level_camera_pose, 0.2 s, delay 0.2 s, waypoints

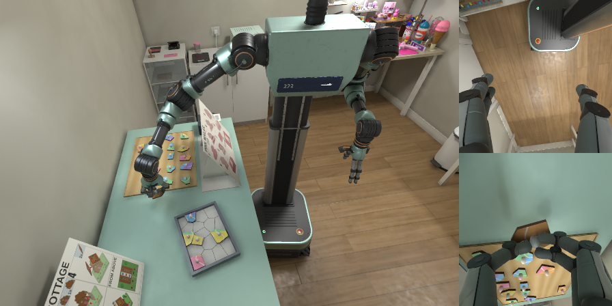R -383 866 668, -15 97 20, -98 -11 -18, 5, tips 0 -14 129, 12 11 132, -12 6 129. L 512 845 752, -3 100 1, 10 0 99, 126, tips 0 75 145, 12 -74 147, -12 -74 147. Base. Camera 930, -4 69 72, 100 5 0
R404716417485597520402489482005t500500500i500500500m500500500 L628711438497600501510500599126t500500500i500500500m500500500 B500500500

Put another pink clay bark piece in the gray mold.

R414717410490597523401489506000t500503498i500495498m500501500 B500501500
